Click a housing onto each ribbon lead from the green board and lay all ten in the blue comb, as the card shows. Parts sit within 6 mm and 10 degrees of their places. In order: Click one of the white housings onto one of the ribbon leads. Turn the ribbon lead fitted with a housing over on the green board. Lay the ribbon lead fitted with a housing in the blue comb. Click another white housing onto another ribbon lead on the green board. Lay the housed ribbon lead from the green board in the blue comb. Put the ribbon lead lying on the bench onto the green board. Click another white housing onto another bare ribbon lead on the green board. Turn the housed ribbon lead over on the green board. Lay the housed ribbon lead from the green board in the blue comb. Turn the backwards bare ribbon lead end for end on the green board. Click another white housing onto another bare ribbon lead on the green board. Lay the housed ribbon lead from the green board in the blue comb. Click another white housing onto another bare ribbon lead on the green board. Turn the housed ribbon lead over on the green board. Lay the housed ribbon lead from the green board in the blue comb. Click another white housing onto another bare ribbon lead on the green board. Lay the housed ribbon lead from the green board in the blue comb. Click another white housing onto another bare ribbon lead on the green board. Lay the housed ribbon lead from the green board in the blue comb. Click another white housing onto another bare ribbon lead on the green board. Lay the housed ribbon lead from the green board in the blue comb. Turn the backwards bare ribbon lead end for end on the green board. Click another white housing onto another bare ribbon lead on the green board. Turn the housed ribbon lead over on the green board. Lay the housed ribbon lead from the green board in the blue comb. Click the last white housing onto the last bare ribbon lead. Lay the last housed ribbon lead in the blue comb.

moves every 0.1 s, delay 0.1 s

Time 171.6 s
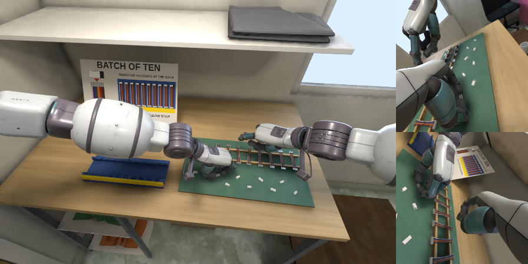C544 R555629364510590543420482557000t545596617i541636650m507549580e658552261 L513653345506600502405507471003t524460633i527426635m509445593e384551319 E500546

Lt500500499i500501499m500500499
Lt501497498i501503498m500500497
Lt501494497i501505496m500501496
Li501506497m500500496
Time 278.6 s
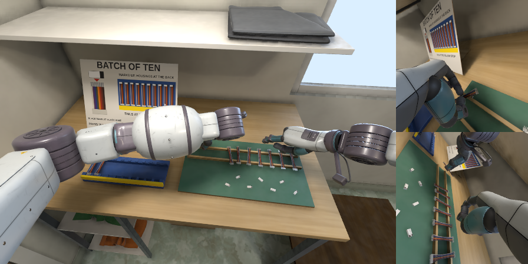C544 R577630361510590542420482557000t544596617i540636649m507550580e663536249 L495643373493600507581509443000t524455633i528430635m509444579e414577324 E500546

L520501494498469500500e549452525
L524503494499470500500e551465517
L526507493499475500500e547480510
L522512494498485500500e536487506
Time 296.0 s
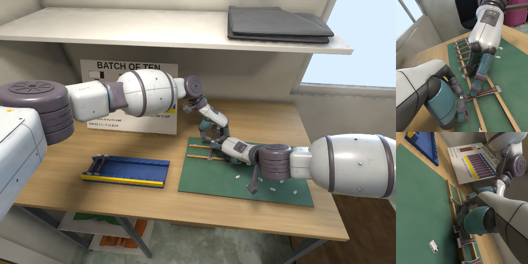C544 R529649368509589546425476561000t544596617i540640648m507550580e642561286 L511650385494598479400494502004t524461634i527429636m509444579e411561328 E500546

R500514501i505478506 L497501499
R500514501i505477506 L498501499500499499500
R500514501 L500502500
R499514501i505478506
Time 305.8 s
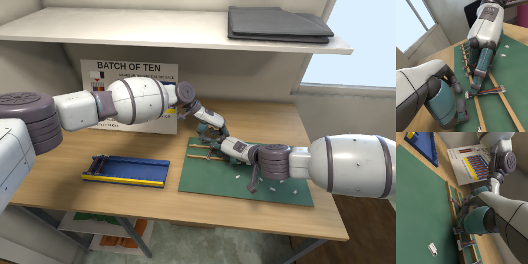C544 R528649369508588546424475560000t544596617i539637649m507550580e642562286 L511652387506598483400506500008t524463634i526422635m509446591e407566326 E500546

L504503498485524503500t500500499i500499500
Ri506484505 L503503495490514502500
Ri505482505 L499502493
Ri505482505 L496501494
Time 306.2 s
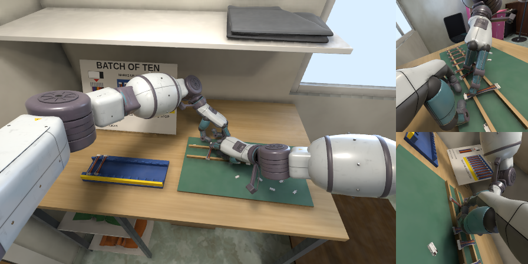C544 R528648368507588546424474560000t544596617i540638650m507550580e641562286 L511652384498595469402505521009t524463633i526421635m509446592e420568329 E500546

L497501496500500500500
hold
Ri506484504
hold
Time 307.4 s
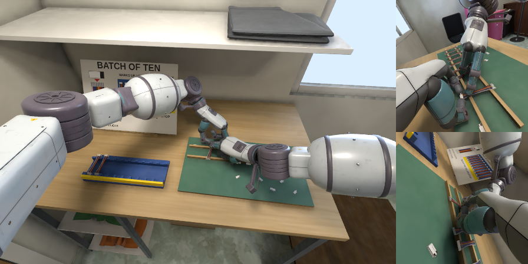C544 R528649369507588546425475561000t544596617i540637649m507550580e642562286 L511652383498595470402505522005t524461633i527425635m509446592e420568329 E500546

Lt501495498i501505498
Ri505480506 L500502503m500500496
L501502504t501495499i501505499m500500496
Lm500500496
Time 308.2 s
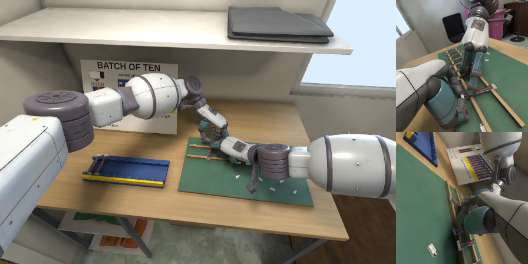C544 R528648369507588546425475561000t544596617i540637649m507550580e642562286 L511652383498595470402505521002t525459633i527427635m509445582e420568329 E500546

Lt500499500i500501500m500500501
Lt500501500i500499500m500500503
Ri505480506
Lt500501500i500499500m500500501
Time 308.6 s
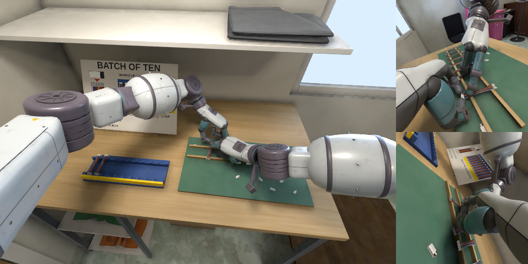C544 R528648369507588546425475561000t544596617i540637649m507550580e642562286 L511652383498595470402505521004t525460633i527426635m509445584e420568329 E500546

Ri505479506 Lt500501500i500499500
Lt500503500i500497500
Lt500504500i499497500
hold
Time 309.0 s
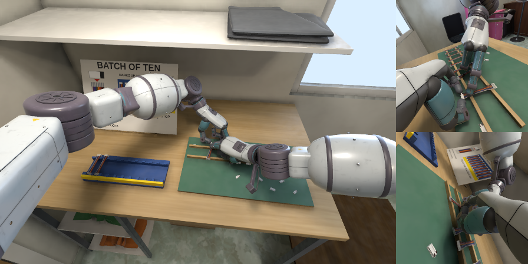C544 R528648369507588546425474561000t544596617i540636650m507550580e642562286 L511652383498595470402505522008t525463633i527423635m509445584e420568329 E500546

Ri506480505 Lt500501500i500498500m500500504
Lt500499501i500498500m500500506
R500515501 Lm500500507
R499512503 Lt500499500
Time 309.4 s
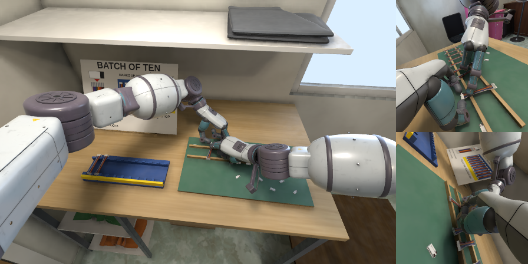C544 R528648369507588546425475561000t544596617i541635650m507550580e641562286 L511652383498595470402505522010t524463633i526421635m509446590e420568329 E500546

R496508505 L500500501m500500503
R495505506 L499499500
R493501507i503485503
R493497507i503487503e486483521
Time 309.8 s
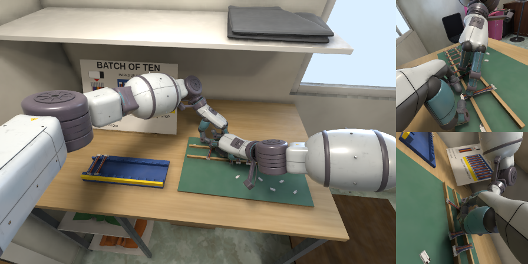C544 R526646370509589545424477561000t544596617i543625653m507550580e640560289 L511651382498595470402505522010t524463633i526421635m509446592e419568329 E500546

R494491506i502489502e489480518 L500502501
R499486503i501494501
R506484499i500499500
R515484496499499498500i498511498
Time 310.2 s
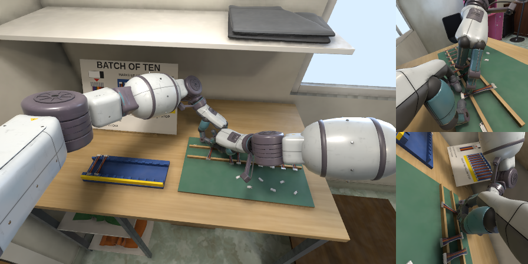C544 R526641371513590543424482562000t544596617i545615655m507550580e639554291 L511652382498595469402505522010t524463633i526421635m509446592e420568328 E500546

R531485493i496515497
R542486492499499500500i495515496e528480467
R533492493i497511497e520485475
hold
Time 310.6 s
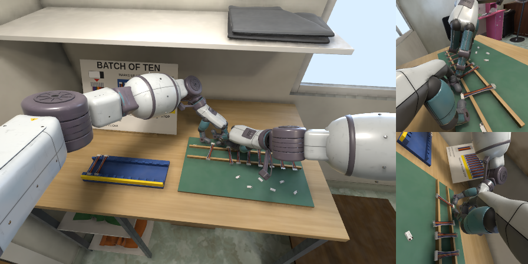C544 R539635369513590543423482561000t544596617i540633651m507550580e647547281 L511652383498595470402505522010t524463633i526421635m509446592e419568328 E500546

R500501500i500503499
hold
hold
hold
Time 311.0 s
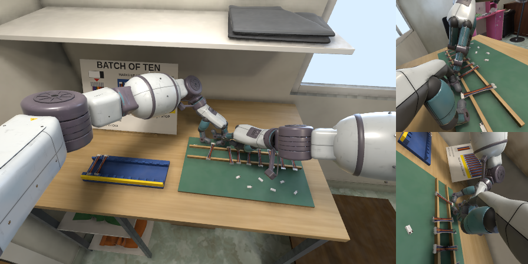C544 R539635368513590542422483561000t544596617i540636650m507550580e648546281 L511652382498595469402505522010t524463633i526421635m509446592e420568328 E500546

R501501499 L501500498
R501502499 L501499497
hold
hold
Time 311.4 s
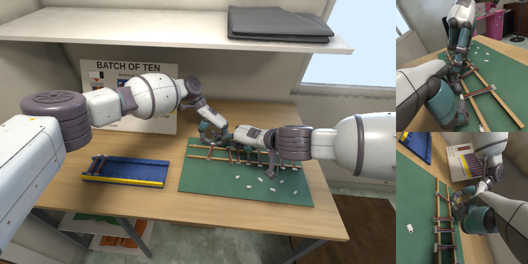C544 R539635368513590542422483561000t544596617i540636650m507550580e648547281 L511651382498595470402505522010t524463633i526421635m509446592e419567328 E500546

hold
hold
R524496495500499500500 L501500499500502499500t500498500i500503500
R548492490500498500500 Lt500496500i501505500
R563491486500498501500e532482444 L502500499i501505500
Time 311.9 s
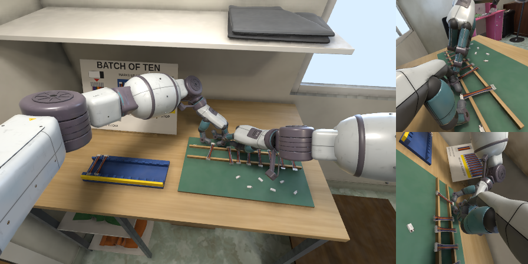C544 R546634367513590542422483560000t544596617i540636650m507550580e653544272 L512652381498595469403506523008t524462633i526422635m509446592e420568328 E500546

R563492485500498501500e527483445 L502500499500501501500t500497500i501505500
R560494486499498501500e522484448 Lt500497500i500505500
R555496489e518488452 Lt500503500i500505500
R542498492499499500500e512493464 Lt500500499i500501498
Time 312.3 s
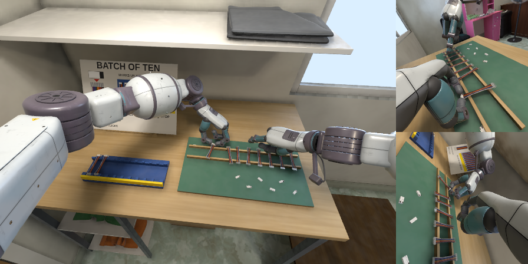C544 R570631361511590543420482558000t544596617i540636650m507550580e662538251 L512652382497595470403505524002t524459633i527427636m509446592e420568329 E500546

R527499494e507499476 Lt500498498i501502497m500500498
R513499498 Lt501494497i501503497m500501496
L500500500t500495498
Lt500494498i500505498m500500496
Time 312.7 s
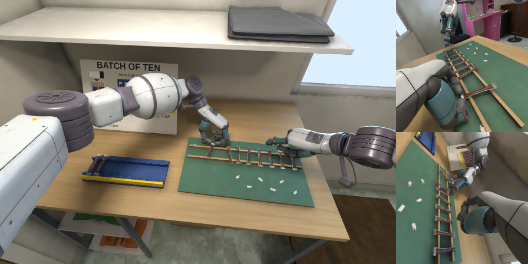C544 R580630359510590542420482557000t544596617i540636650m507550580e664538245 L512651382497595470403505524003t524460632i527428635m509446590e420568328 E500546

Lm500500496
Lt501495499i501504499m500500496
Lt501497500i501503499m500500496
L500500500t501498500m500500497
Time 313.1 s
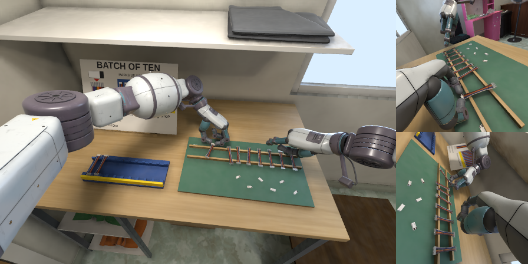C544 R580630359511590542420483557000t544596617i540636650m507550580e664538245 L512651381497595469403505524002t524459633i527427636m509446585e420568328 E500546

R499499500 Lm500499498
Lt500498499m500499500
Li500502499
hold
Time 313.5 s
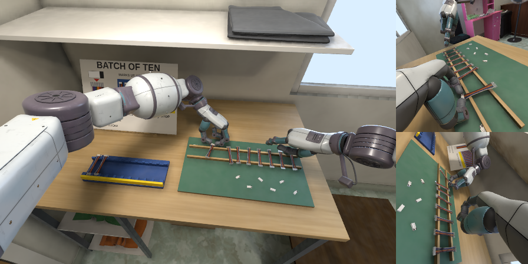C544 R580630359511590542420483557000t544596617i540636650m507550580e664538245 L512651381497595469403505524003t524460633i527428636m509445583e420568328 E500546

L500500500
L498496500
L496488500e493491501
L485479498e479485499
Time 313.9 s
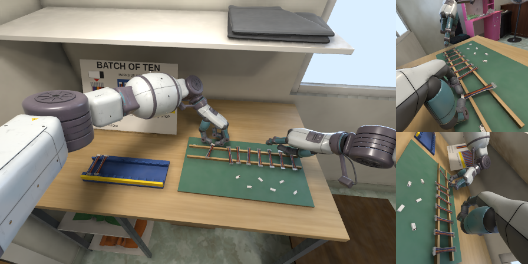C544 R580630359511590542420483557000t544596617i540636650m507550580e664538245 L511650381497595469403505524003t524460633i527428635m509445583e419566328 E500546

L470473494500499500500e462482494
L454474491501497499500t500497499i500503499m500500501e446482488
L444477489501497499500t500496499i500504499m499500500e439483482
L439484488501496499500t501495498i501504498m500500499e439487478
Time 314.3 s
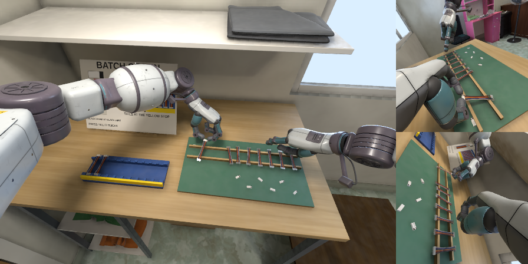C544 R580630359510590542420482557000t544596617i540636650m507550580e664538245 L498640379499596471403505522002t524459633i527428636m509445583e399559325 E500546

L439488488502496500500i501505498m500500497e441489475
L439491488502496500500t501494498i501506497e445490472
L439494487501496499500i500504499m500499497e449492470
L438495488501496499500t499502502i499499502m500501512e452493468
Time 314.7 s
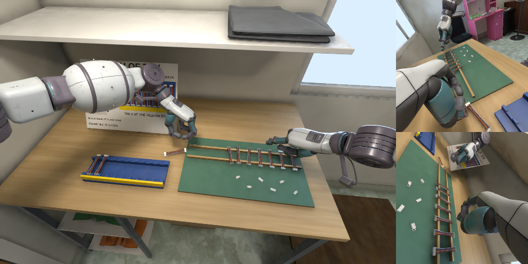C544 R580630359510590542420483557000t544596617i540636650m507550580e664538245 L473635374501597474401505516000t525454631i528433633m509445581e376554313 E500546

L438498488501496500500t499499502i500501502e455496466
L439500488502496500500t499497502e458496466
L450500490501497500500t500495500e468496472
L474501495500498500500t500495500e484497485
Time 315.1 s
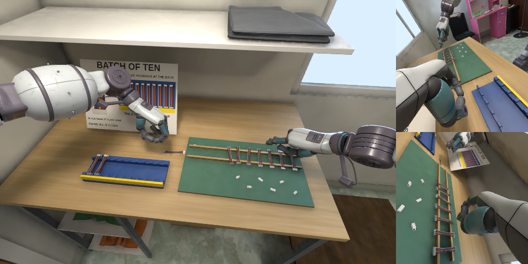C544 R580630359510590542420483557000t544596617i540636650m507550580e664538245 L448634369503597478401505510000t524453634i528434635m509446592e359552300 E500546

L494500499t500498499i500502499m500500499
Li500503499m500500497
Lm500500496
Lm500500496
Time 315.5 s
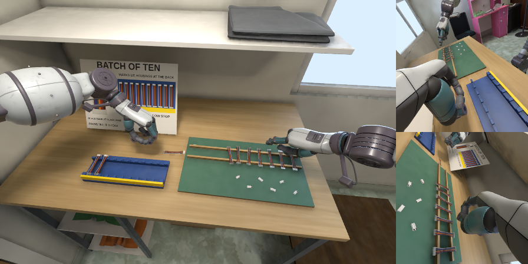C544 R580630359511590542420483557000t544596617i540636650m507550580e664538245 L444634368503597477401505509000t524451634i528435635m509446591e358552299 E500546

Lm500500497
L501500500500499502500m500500498
L504499500501497508500t501501499i500498499m500500501
L510498501502492514500t500505500i499493500m500500503
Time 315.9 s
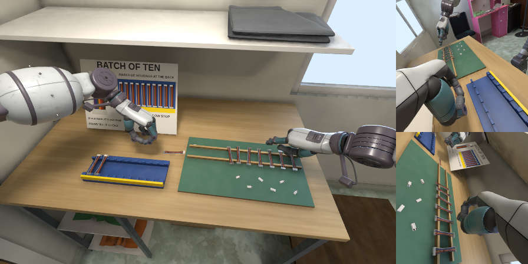C544 R580630359511590542420483557000t544596617i540636650m507550580e665538245 L445634369501597477400503508000t524452634i528435635m509446587e359551300 E500546

L516499501502484517500t500506500i499490500m500500506
L520502502502478517500t500505500m500500503e507476509
L521504502502474515500m500499502e509475511
L522506503502471513500
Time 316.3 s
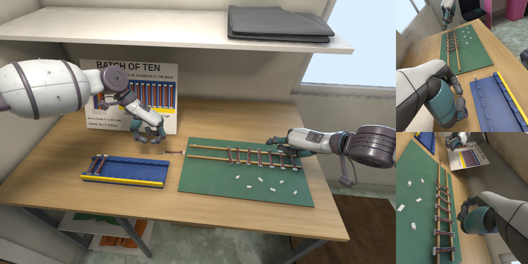C544 R580630359511590542420483557000t544596617i540636650m507550580e664538245 L450635369484596477403480485002t524458633i527425635m509446592e362542304 E500546

L521508503502470511500
L520508504502470508500
L519509503503469505500e510487508
L517511502505468503500e509489507
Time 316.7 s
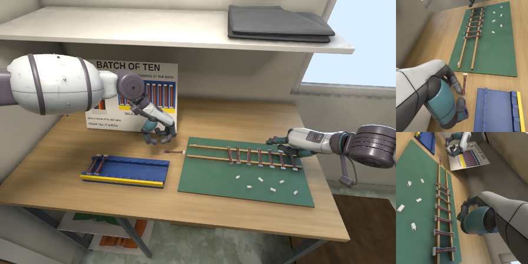C544 R580630359511590542420483557000t544596617i540636650m507550580e664538245 L459638370481594470422467447003t524458633i527425635m509445592e367536308 E500546

L517512502507469501500e504497503
L515515500509469499500e497514498
L513516499512468499500e491534492
L510517499515468499500e492543491
